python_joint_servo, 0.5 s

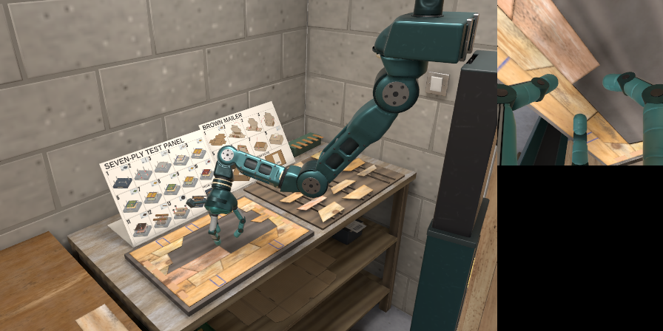R joints -16 29 77 42 -98 108, 501 196 87, -4 2 -100, 13 -99 -2, 60, tips 0 -38 152, 34 19 152, -33 19 152. Torso joints 725. Base. Camera -193 1074 867, 50 -75 -44, -84 -55 -3
arm.servo_j([-0.271, 0.504, 1.346, 0.725, -1.718, 1.890])
arm.gripper.move(0.060)
arm.move_thumb(0.000, -0.038, 0.152)
arm.move_index(0.034, 0.019, 0.152)
arm.move_middle(-0.033, 0.019, 0.152)
torso.move(0.725)
base.move(0.000, 0.000, 0.000)

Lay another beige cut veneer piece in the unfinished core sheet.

arm.servo_j([0.010, 0.352, 1.610, 0.726, -1.817, 1.937])
arm.gripper.move(0.054)
arm.move_thumb(0.000, -0.035, 0.153)
arm.move_index(0.031, 0.017, 0.152)
arm.move_middle(-0.031, 0.018, 0.152)
